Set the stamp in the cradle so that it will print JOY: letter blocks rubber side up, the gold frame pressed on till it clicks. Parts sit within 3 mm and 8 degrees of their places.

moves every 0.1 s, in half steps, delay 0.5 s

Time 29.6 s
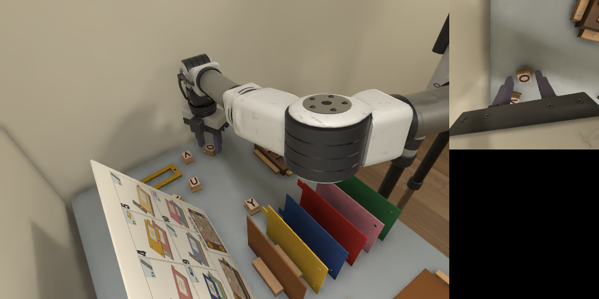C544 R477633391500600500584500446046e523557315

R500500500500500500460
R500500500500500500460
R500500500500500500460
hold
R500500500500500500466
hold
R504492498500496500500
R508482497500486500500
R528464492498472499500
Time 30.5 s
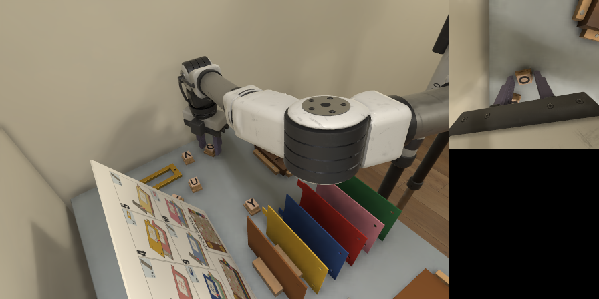C544 R477634391500600500584500446034e523558315

R554448486500456497500
R585440478501442498500
R607450471500432500500
R621466470498426499500
R624484470500424497500
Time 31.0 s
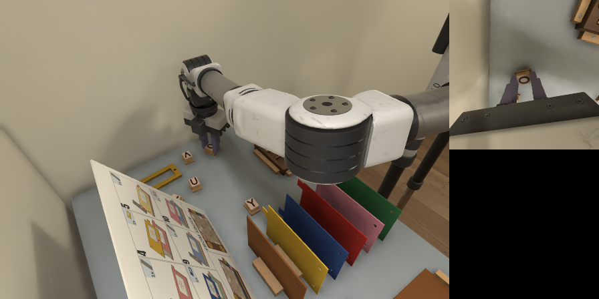C544 R477632391500600500586500450026e524557314

R616500473500426497500
R599516480500434497500
R572526491500446497500
R540532500500460500500
R515528505500474500500
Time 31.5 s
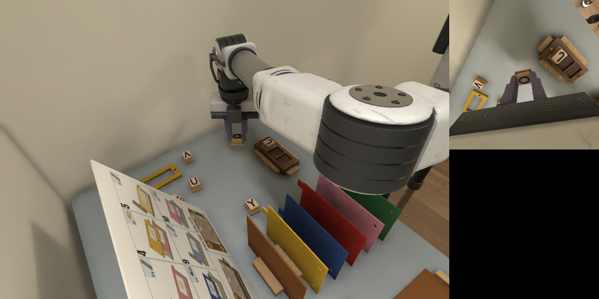C544 R499620385499600500600501498026e530546302

R502518507500486500500
hold
R499502502
hold
hold
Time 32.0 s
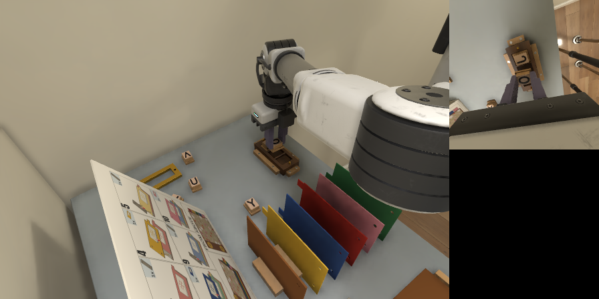C544 R520624381500600500587500549026e535543295

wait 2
R500504500
R499510502
R499514502
R500512500
R500510500
R500512500
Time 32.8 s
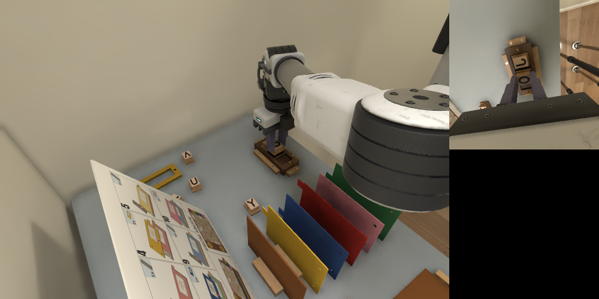C544 R520626382500600500584500554026e534544296

R500512500
hold
R500506500
R500502500
hold
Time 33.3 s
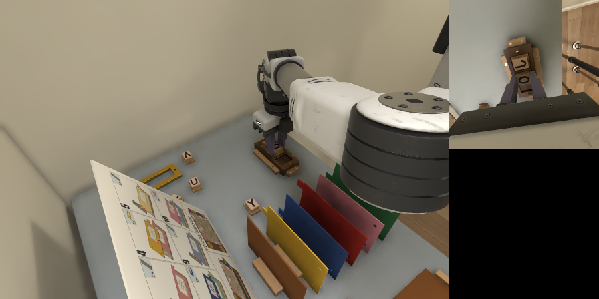C544 R520629382500600500584500554026e534545296

hold
R500500500
hold
hold
hold
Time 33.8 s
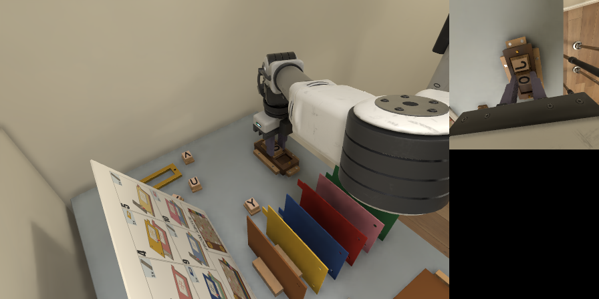C544 R520630382500600500584500554026e533546296

R500500500500500500520
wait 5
R500496500500504500500
R502484501500512500500
R503472497500524500500
R503464487500542500500
